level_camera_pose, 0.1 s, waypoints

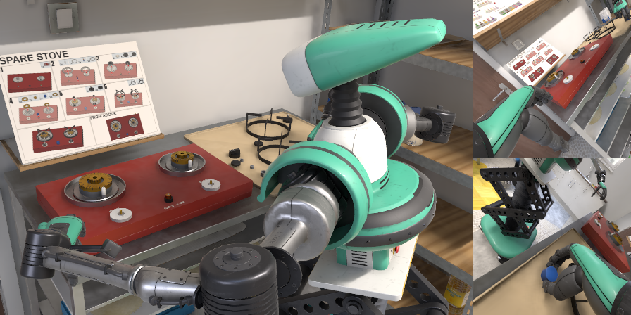R 319 706 1414, 0 100 1, -53 1 -85, 26, tips 15 26 124, 23 67 126, 6 67 125, -10 40 65, -22 39 59. L -284 608 762, -6 92 39, 13 39 -91, 90, tips 15 6 125, 21 -99 126, 4 -99 125, -12 -100 122, -28 -99 104. Base. Camera 729, 2 44 90, 100 -5 0
R580676603500600501447501415026t500500500i500500500m500500500r500500500l500500500 L429652440494592539513539409090t500500500i500500500m500500500r500500500l500500500 B500500500

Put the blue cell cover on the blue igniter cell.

R580676603499600501447500415010t502520494i499490497m500491496r500500497l501500498 L429652441495592538513539409090l500499500
